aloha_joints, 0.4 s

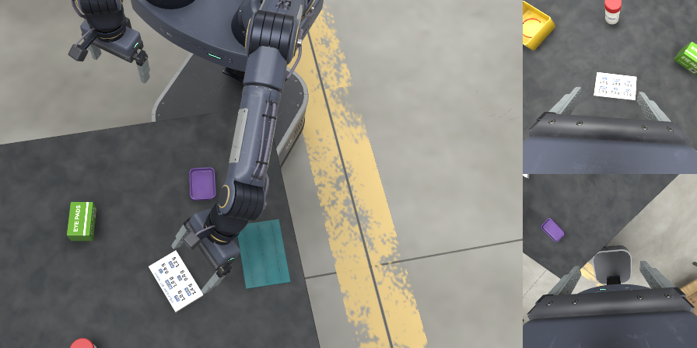R joints -42 32 -9 76 -12 84 36, 445 -3 250, 0 0 -100, 0 -100 0, 110. L joints 3 51 -25 54 30 51 120, 716 320 104, 49 -25 -84, -46 -89 0, 104. Torso joints 466. Camera 995 586 1383, -38 -17 -91, -47 88 3
[0.047, 0.892, -0.428, 0.938, 0.517, 0.882, 2.099, 0.95, -0.739, 0.558, -0.166, 1.327, -0.204, 1.464, 0.632, 1.00, 0.466]

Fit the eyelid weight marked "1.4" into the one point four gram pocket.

[-0.031, 0.930, -0.548, 0.780, 0.386, 1.136, 2.274, 1.00, -0.738, 0.557, -0.166, 1.327, -0.204, 1.464, 0.631, 1.00, 0.466]
